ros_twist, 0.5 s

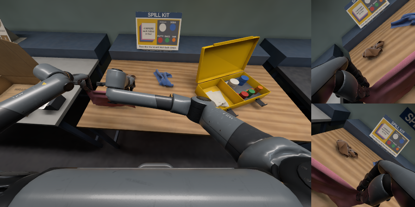R 544 163 185, 0 0 -100, 99 -11 0, 0, tips 16 33 125, 24 49 125, 6 48 125, -14 43 56. L 566 410 185, 0 0 -100, -100 10 0, 0, tips 16 -36 124, 24 -50 125, 6 -48 125, -14 -43 56. Base. Head 0 55. Camera 122 1 660, 57 0 -82, 0 -100 0

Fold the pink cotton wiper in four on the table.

right_twist: {linear: {x: -0.012, y: -0.116, z: 0.044}, angular: {x: -0.01, y: 0.01, z: -0.16}}
right_gripper: {position: 0.000}
right_thumb: {thumb_x: 0.000, thumb_y: 0.000, thumb_z: 0.000}
right_index: {index_x: 0.000, index_y: 0.000, index_z: 0.000}
right_middle: {middle_x: 0.000, middle_y: 0.000, middle_z: 0.000}
right_ring: {ring_x: 0.000, ring_y: 0.000, ring_z: 0.000}
left_twist: {linear: {x: 0.029, y: -0.122, z: 0.045}, angular: {x: 0.00, y: 0.01, z: -0.17}}
left_gripper: {position: 0.000}
left_thumb: {thumb_x: 0.000, thumb_y: 0.000, thumb_z: 0.000}
left_index: {index_x: 0.000, index_y: 0.000, index_z: 0.000}
left_middle: {middle_x: 0.000, middle_y: 0.000, middle_z: 0.000}
left_ring: {ring_x: 0.000, ring_y: 0.000, ring_z: 0.000}
cmd_vel: {linear: {x: 0.000, y: 0.000}, angular: {z: 0.000}}
head: {pan: 0.00, tilt: 0.00}
